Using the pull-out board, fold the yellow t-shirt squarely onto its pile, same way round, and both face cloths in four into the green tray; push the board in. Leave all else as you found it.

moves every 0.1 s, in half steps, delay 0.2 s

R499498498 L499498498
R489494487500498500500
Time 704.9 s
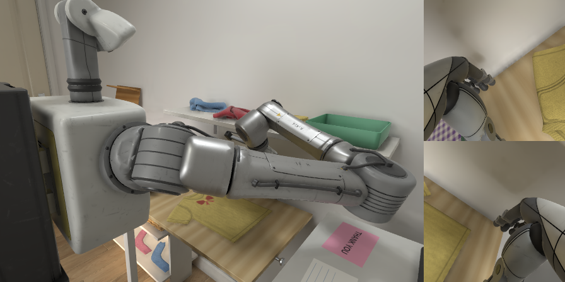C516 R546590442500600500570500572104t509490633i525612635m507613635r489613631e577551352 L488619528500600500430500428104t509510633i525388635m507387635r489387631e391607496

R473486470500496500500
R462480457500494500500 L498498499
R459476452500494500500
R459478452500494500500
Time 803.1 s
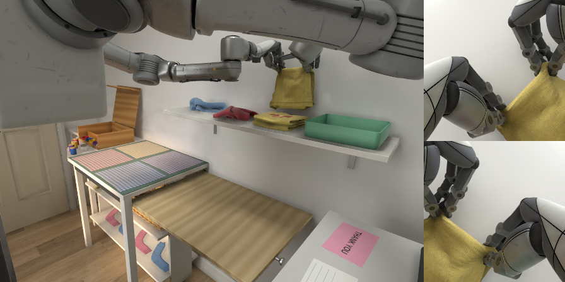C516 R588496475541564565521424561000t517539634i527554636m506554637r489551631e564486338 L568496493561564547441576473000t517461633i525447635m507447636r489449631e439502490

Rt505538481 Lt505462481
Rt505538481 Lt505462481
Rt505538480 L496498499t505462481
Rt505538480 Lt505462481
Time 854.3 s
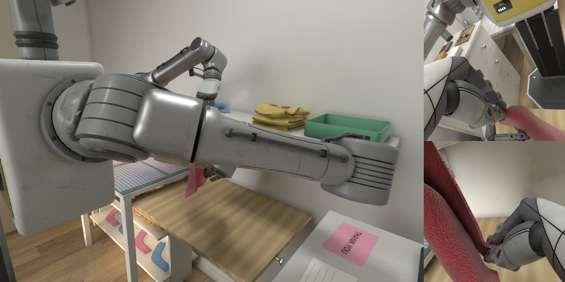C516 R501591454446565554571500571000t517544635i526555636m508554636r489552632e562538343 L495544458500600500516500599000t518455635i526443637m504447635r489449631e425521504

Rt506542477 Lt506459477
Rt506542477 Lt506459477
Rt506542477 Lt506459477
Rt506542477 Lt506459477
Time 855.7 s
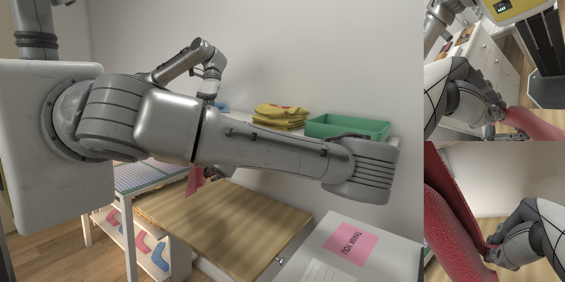C516 R502591454447566553571500571000t517544635i526555636m508554636r489552632e562538343 L495544458500600500516500599000t518455635i526443637m504447635r489449631e425521504

R510496484492496490500t506542477 L485506509500494500500t506459477
R510496484492496490500t506542477 L483508510500492500500t506459477
R512494485492496490500t506542477 L483508510500492500500t506459477
R513492483490496489500t506542477e505456503 L482510512500492500500t506459477
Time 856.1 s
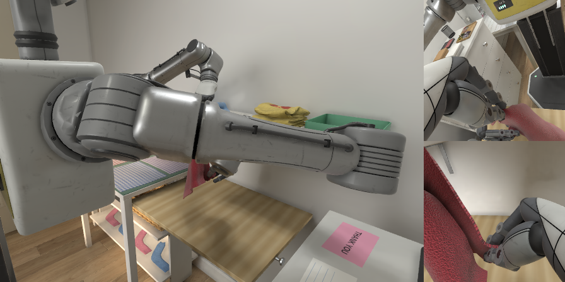C516 R504591451450571549569499572000t517544635i526555636m508554636r489552632e563533342 L493545460500600500511500599000t518455635i526443637m504447635r489449631e421523506

R513490481490496489500t506542477e505450503 L482514512500490500500t506459477
R513488481490496489500t506541477e503452503 L481516511500490500500t506459477
R513486481489496487500t506541477e504456501 L481518511500490500500t506459477
R513484481489496487500t506541477 L481518511500490500500t506459477
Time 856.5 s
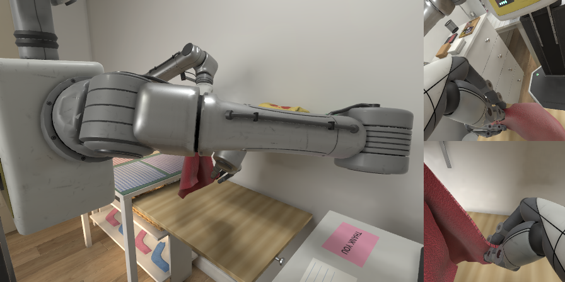C516 R507590447454577544567498574000t517544635i526555636m508554636r489552632e564525342 L490548463499600500505500600000t518455635i526443637m504447635r489449631e416524507

R513484481489496487500t506541477 L482522512500490500500t506459477
R511484480487494486500t506541477 L482524512500490500500t506459477
R511480482488494484500t506541477 L483526510500488500500t506459477
R510478484488494484500t506541477 L485526509500488500500t506459477
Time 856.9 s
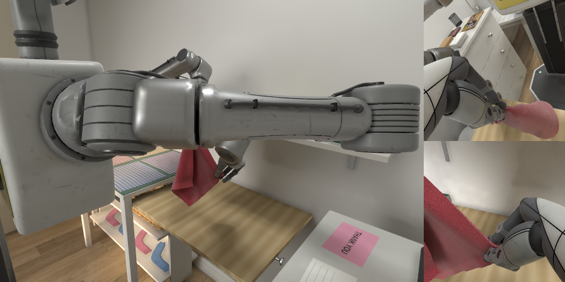C516 R511587443460584536565498576000t517544635i526555636m508554636r489552632e565517341 L486553465500600499498500600000t518455635i526443637m504447635r489449631e410527509

R508478484489496487500t506541477 L486526507500490500500t506459477
R508478486489496487500t506541477 L488526507500490500500t506459477
R505478487489496487500t506541477 L488528505502490501500t506459477e474512504
R505478487489494487500t506541477 L489528503502490501500t506459477e479510503
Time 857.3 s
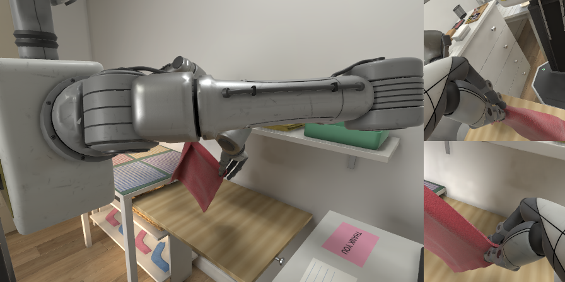C516 R513583439468590528562498578000t517544635i526555636m508554637r489552632e565508342 L484559467500600499490501599000t518455635i526442637m504447635r489449631e404531510

R503478488488494489500t506541477 L491528504500490500500t506459477
R503478490488496489500t506541477 L493526502500490500500t506459477
R502480492490496489500t506541477 L493524502500492500500t506459477
R502480492493496488500t506541477 L494524500500492500500t506459477
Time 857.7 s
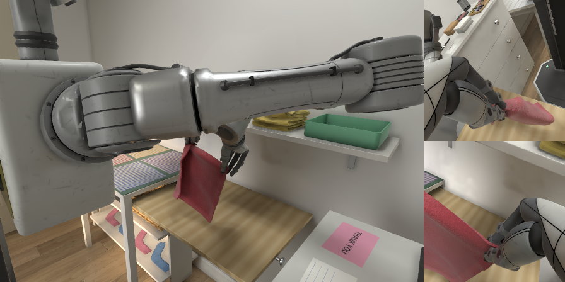C516 R515579437475595520559499581000t518545635i526556636m508554637r489552632e564501343 L482565468499600499482501598000t518455635i526442637m504447635r489449631e399533510

R500482494492498490500t506541477 L494522500502492501500t506459477
R500482494492498492500t506541477 L496520499502492501500t506459477
R499484496494496492500t506541477 L496518499500494500500t506459477
R499486496494496492500t506541477 L496518499500494500500t506459477
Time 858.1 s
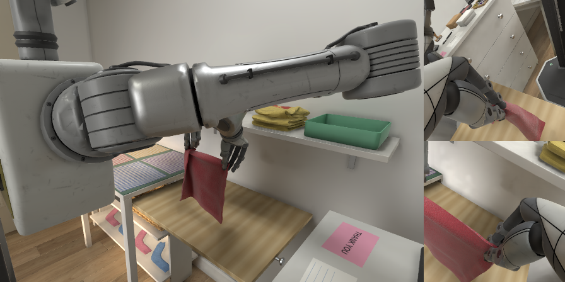C516 R515576436482597514558499582000t518545635i526556636m508554637r489552632e562496345 L482570468499600500476500597000t518455635i526442637m504447635r489449631e396536510

R499490496495498495500t506541477 L496512499t506459477
Rt506541477 Lt506459477
Rt506541477 Lt506459477
Rt506541477 L498500501502500501500t506459477
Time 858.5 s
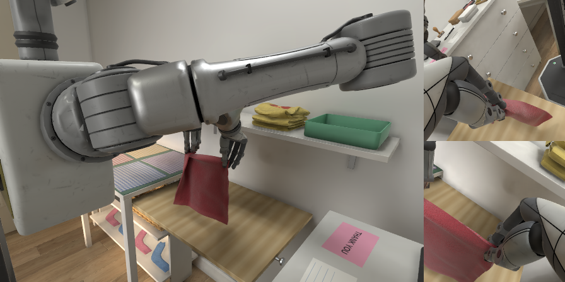C516 R515573435486599510556500583000t518545635i526556636m508554637r489552632e561492347 L482573468500600499473501596000t518455635i526442637m504447635r489449631e395539510

Rt506541477 Lt506459477
Rt506541477 Lt506459477
Rt506541477 Lt506459477
Rt506541477 Lt506459477
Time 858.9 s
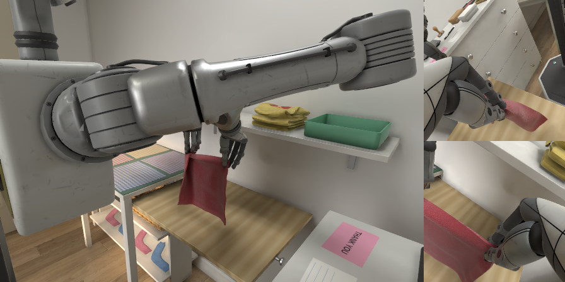C516 R515573435486599509556500583000t518545635i526556636m508554637r489552632e561492348 L482573468500600499473501596000t518455635i526442637m504447635r489449631e395539510

Rt506541477 Lt506459477
Rt506541477 Lt506459477
Rt506541477 Lt506459477
Rt506541477 Lt506459477
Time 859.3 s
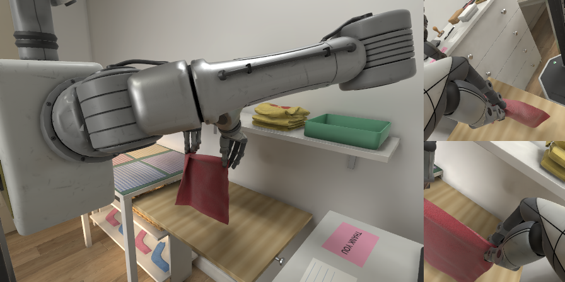C516 R515573435486599509556500583000t518545635i526556636m508554637r489552632e561492348 L482573468500600499473501596000t518455635i526442637m504447635r489449631e395539510

Rt506541477 Lt506459477
Rt506541477 Lt506459477
Rt506541477 Lt506459477
Rt506541477 Lt506459477
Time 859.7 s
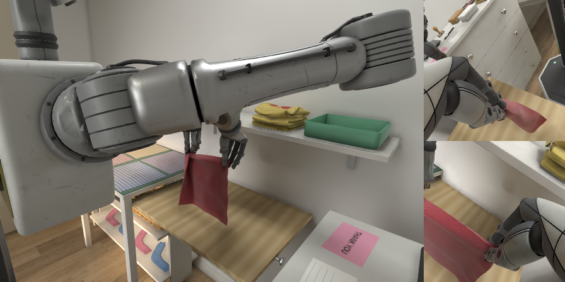C516 R515573435486599509556500583000t518545635i526556636m508554637r489552632e561492348 L482573468500600499473501596000t518455635i526442637m504447635r489449631e395539510

Rt506541477 Lt506459477
Rt506541477 Lt506459477
Rt506541477 Lt506459477
Rt506541477 Lt506459477
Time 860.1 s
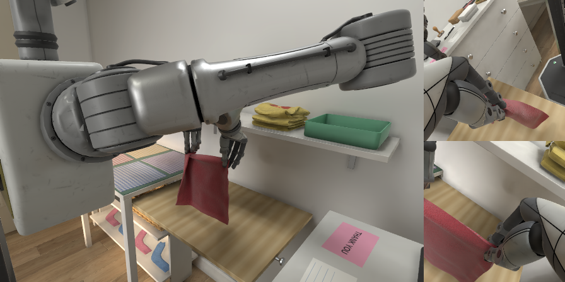C516 R515573435486599509556500583000t518545635i526556636m508554637r489552632e561492348 L482573468500600499473501596000t518455635i526442637m504447635r489449631e395539510

Rt506541477 Lt506459477
Rt506541477 Lt506459477
Rt506541477 Lt506459477
Rt506541477 Lt506459477
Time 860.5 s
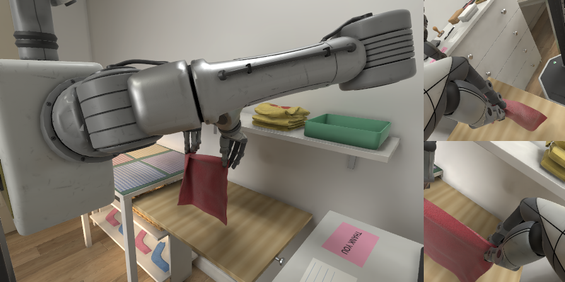C516 R515573435486599509556500583000t518545635i526556636m508554637r489552632e561492348 L482573468500600499473501596000t518455635i526442637m504447635r489449631e395539510

Rt506541477 Lt506459477
Rt506541477 Lt506459477
Rt506541477 Lt506459477
Rt506541477 Lt506459477
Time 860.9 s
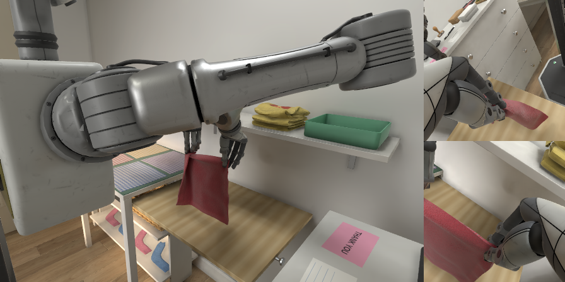C516 R515573435486599509556500583000t518545635i526556636m508554637r489552632e561492348 L482573468500600499473501596000t518455635i526442637m504447635r489449631e395539510

Rt506541477 Lt506459477
Rt506541477 Lt506459477
Rt506541477 Lt506459477
Rt506541477 Lt506459477
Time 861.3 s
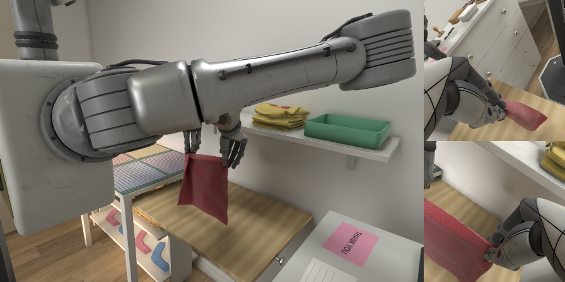C516 R515573435486599509556500583000t518545635i526556636m508554637r489552632e561492348 L482573468500600499473501596000t518455635i526442637m504447635r489449631e395539510

Rt506541477 Lt506459477
Rt506541477 Lt506459477
Rt506541477 Lt506459477
Rt506541477 Lt506459477
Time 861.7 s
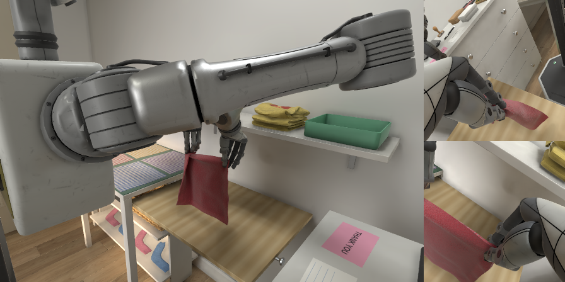C516 R515573435486599509556500583000t518545635i526556636m508554637r489552632e561492348 L482573468500600499473501596000t518455635i526442637m504447635r489449631e395539510

Rt506541477 Lt506459477
Rt506541477 Lt506459477
Rt506541477 Lt506459477
Rt506541477 Lt506459477
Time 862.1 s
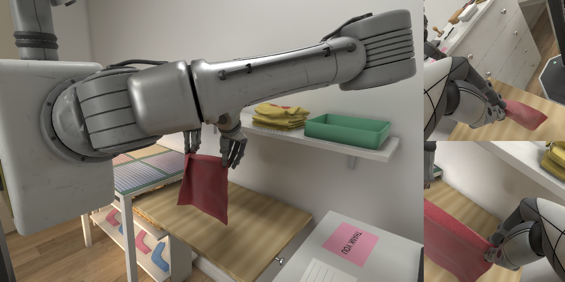C516 R515573435486599509556500583000t518545635i526556636m508554637r489552632e561492348 L482573468500600499473501596000t518455635i526442637m504447635r489449631e395539510

Rt506541477 Lt506459477
Rt506541477 Lt506459477
Rt506541477 Lt506459477
Rt506541477 Lt506459477
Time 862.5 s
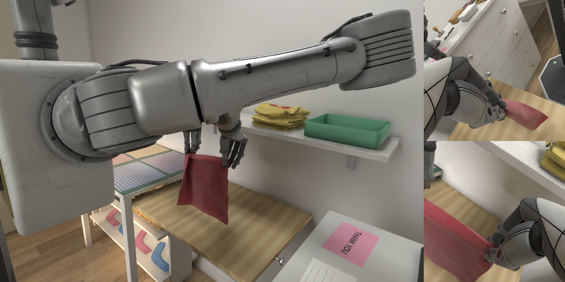C516 R515573435486599509556500583000t518545635i526556636m508554637r489552632e561492348 L482573468500600499473501596000t518455635i526442637m504447635r489449631e395539510

Rt506541477 Lt506459477
R496504493501500498500t506541477e498496506 L491504494504504499500t506459477
R489508487499500496500t506541477e496498514 L483508487507510498500t506459477
R484510481497500495500t506541477 L478512482507514496500t506459477
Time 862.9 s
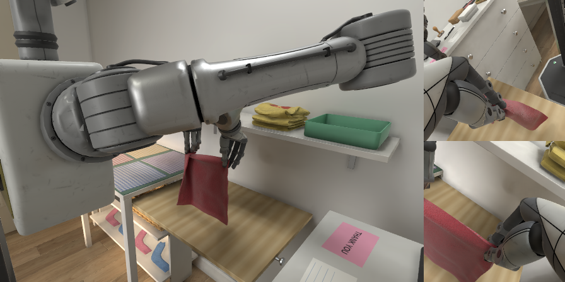C516 R515573435486599510556500583000t518545635i526556636m508554637r489552632e561492348 L482573468500600500473500596000t518455635i526442637m504447635r489449631e395539510

R482512481497500495500t506541477 L476512481508516494500t506459477
R483514479497500495500t506541477 L476512481510516494500t506459477
R482514481497502495500t506541477 L478512482509516496500t506459477
R484512481495500495500t506541477 L478514482509514496500t506459477
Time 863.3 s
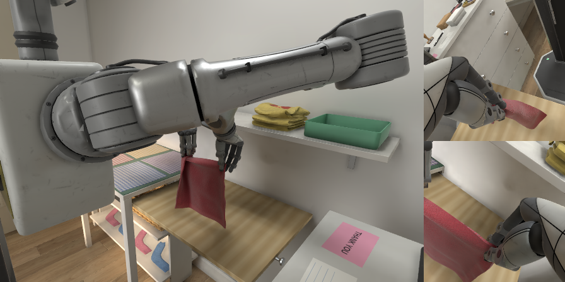C516 R512576432489599508556499583000t518545635i526556636m508554637r489552632e561492350 L478576465505600504483497598000t518455635i526442637m504447635r489449631e393540510

R484512481495500495500t506541477 L478514482508514494500t506459477
R486514484497500495500t506541477 L480514482510514494500t506459477
R489516487t506541477 L483516487510512494500t506459477
R498520493499500498500t506541477 L491520494512510493500t506459477
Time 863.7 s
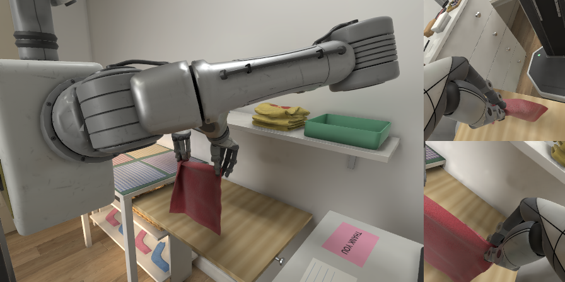C516 R509579429493600505556500583000t518545635i526556636m508554637r489552632e560493354 L474579461510599509492492599000t518455635i526442637m504447635r489449631e391541510

R504524501499500498500t506541477 L499524502513506491500t506459477
R511528507t506541477 L506526508513504489500t506459477
R515530512t506541477 L509528513514502487500t506459477
R519530515t506541477 L511530515516500488500t506459477
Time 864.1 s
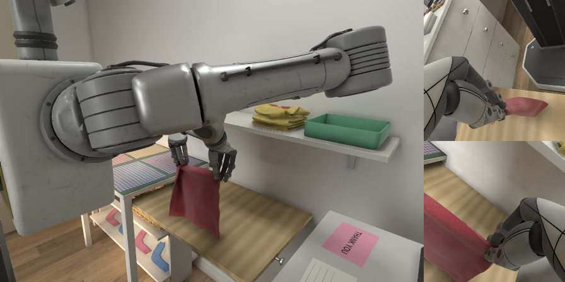C516 R509583429494600504556500583000t518545635i526556636m508554637r489552632e560496357 L474583460516597516497484599000t518455635i526442637m504447635r489449631e390543509

R518530517t506541477 L512532518516500488500t506459477
R522532518t506541477 L517534521513498489500t506459477
R526536521t506541477 L519538523511496488500t506459477
R527538524t506541477 L522538526509496490500t506459477
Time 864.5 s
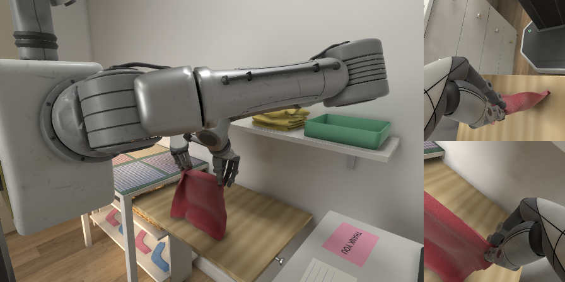C516 R512589432495600504556500583000t518545635i526556636m508554637r489552632e561501358 L478589464525594525495475597000t518455635i526442637m504447635r489449631e388547508

R526538525t506541477 L522540526507494489500t506459477
R528538526t506541477 L524540529507494489500t506459477
R528540526t506541477 L524540529507494489500t506459477
R528540526t506541477e495522517 L524540529509494490500t506459477
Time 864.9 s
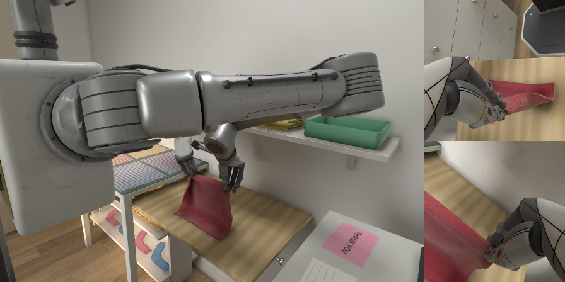C516 R518597438494600504556500583000t518545635i526556636m508554637r489552632e561506360 L483597469531590530489472595000t518455635i526442637m504447635r489449631e387553506

R528540526t506541477e495524517 L524540529509494490500t506459477
R528538526t506541477 L524540527507494489500t506459477
R531538525t506541477 L524540527507494489500t506459477
R529540524t506541477 L524540527507494489500t506459477
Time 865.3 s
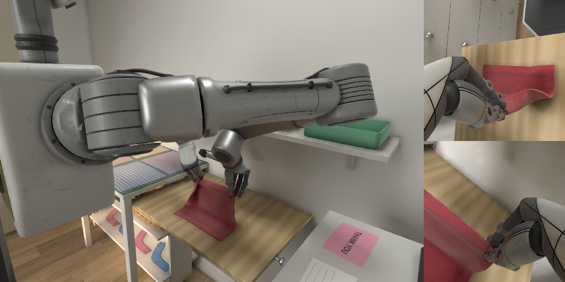C516 R523606444494600504556500583000t518545635i526556636m508554637r489552632e561510363 L488606475536586535483469594000t518455635i526442637m504447635r489449631e386559504

R528538526t506541477 L524540529509494490500t506459477
R528538526t506541477 L524540529507492489500t506459477
R528538526t506541477 L524540529504492491500t506459477
R529538524t506541477 L524536529500490492500t506459477
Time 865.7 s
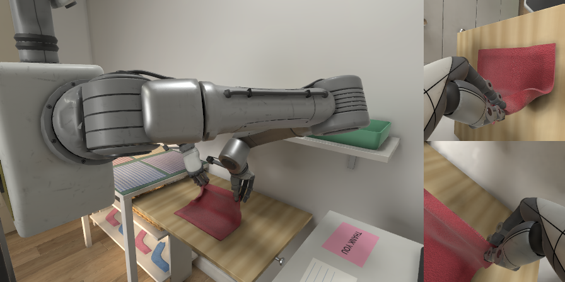C516 R529614450494600504556500583000t518545635i526556636m508554637r489552632e560516365 L494614481540582540477466591000t518455635i526442637m504447635r489449631e386565501

R529536524t506541477 L524534527498488493500t506459477
R527534524t506541477 L524534527493486494500t506459477
R527532524t506541477 L524532529491484496500t506459477
R527534524t506541477 L524532529490484497500t506459477
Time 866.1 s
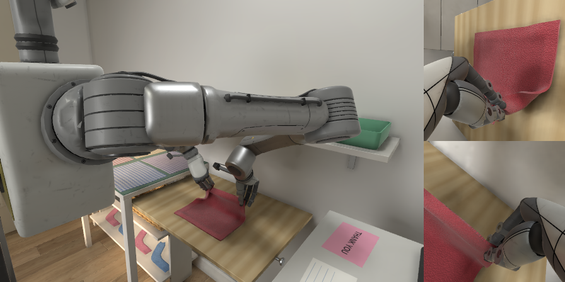C516 R535621455494600504556500583000t518545635i526556636m508554637r489552632e559521369 L500622486542581542469469590000t518455635i526442637m504447635r489449631e387570498

R527534524t506541477 L524532529490484497500t506459477
R526532521t506541477 L524530527490486497500t506459477
R526528521t506541477 L522528526488486499500t506459477
R524524521t506541477 L521522524487486501500t506459477
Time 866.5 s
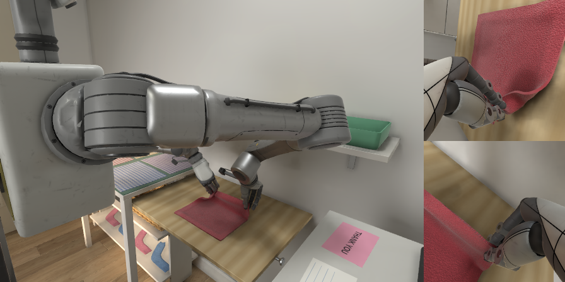C516 R540628461494600504556500583000t518545635i526556636m508554637r489552632e557525372 L505629492539583540459477588000t518455635i526442637m504447635r489449631e390573496

R522522518t506541477 L520518526486486505500t506459477
R521520516t506541477 L521516524484486506500t506459477
R519518515t506541477 L519514522483488508500t506459477
R514510510t506541477 L511508515488492507500t506459477
